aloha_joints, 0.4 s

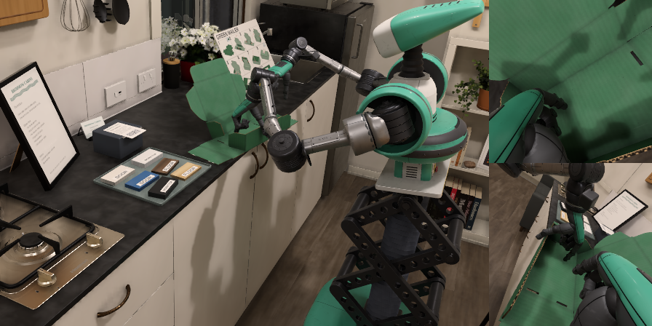R joints 64 46 -36 93 100 -80 -36, 525 -143 1011, -1 23 -97, 28 93 22, 70, tips 15 -12 123, 15 102 125, 6 44 74, -10 41 66, -21 39 60. L joints 70 22 -53 93 47 -102 49, 534 54 932, -31 1 -95, -95 4 31, 70, tips 15 10 122, 15 -106 123, 6 -44 74, -10 -40 66, -21 -39 60. Torso joints 229. Base. Camera -107 1498 1631, 37 -81 -46, -90 -44 6
[1.219, 0.385, -0.928, 1.616, 0.822, -1.780, 0.854, 0.73, 0.015, 0.010, 0.122, 0.015, -0.106, 0.123, 0.006, -0.044, 0.074, -0.010, -0.040, 0.066, -0.021, -0.039, 0.060, 1.108, 0.799, -0.637, 1.627, 1.754, -1.392, -0.636, 0.73, 0.015, -0.012, 0.123, 0.015, 0.102, 0.125, 0.006, 0.044, 0.074, -0.010, 0.041, 0.066, -0.021, 0.039, 0.060, 0.229, 0.000, 0.000, 0.000]

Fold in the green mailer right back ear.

[1.215, 0.370, -0.935, 1.577, 0.844, -1.783, 0.833, 0.68, 0.016, 0.008, 0.123, 0.020, -0.100, 0.125, 0.007, -0.044, 0.074, -0.010, -0.040, 0.066, -0.021, -0.039, 0.060, 1.097, 0.733, -0.577, 1.466, 1.873, -1.413, -0.795, 0.73, 0.015, -0.012, 0.123, 0.016, 0.105, 0.124, 0.006, 0.044, 0.074, -0.010, 0.041, 0.066, -0.021, 0.039, 0.060, 0.228, 0.000, 0.000, 0.000]
